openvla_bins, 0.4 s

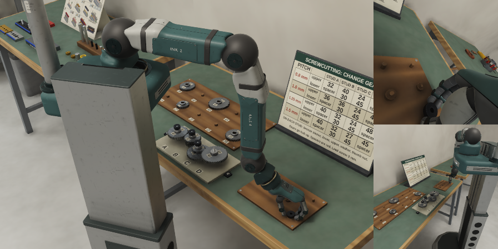R 332 282 1595, 11 83 55, 93 10 -34, 24, tips 15 24 124, 24 62 125, 6 63 125. Base. Camera 1173, -9 -82 -56

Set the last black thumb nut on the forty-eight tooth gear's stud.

128 128 128 128 128 128 15 128 135 127 127 126 127 128 124 127 128 128 128
